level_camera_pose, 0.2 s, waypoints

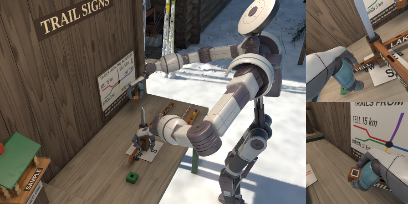R -165 1174 1824, 0 89 -46, -100 -1 -2, 38, tips 22 28 153, 29 86 154, 6 87 155. L -83 1194 1304, -1 100 0, 93 1 -36, 63, tips 22 -16 153, 30 -99 155, 6 -99 155. Base. Camera 1347, -2 56 83, 100 3 0
R459793706500589454400499498038t500500500i500500500m500500500 L479798576499600500593501464063t500500500i500500500m500500500 B500500500

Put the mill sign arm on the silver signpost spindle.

R460784694507589455402499483023t502530492i500480495m500489497 L479798576499600500593501464062
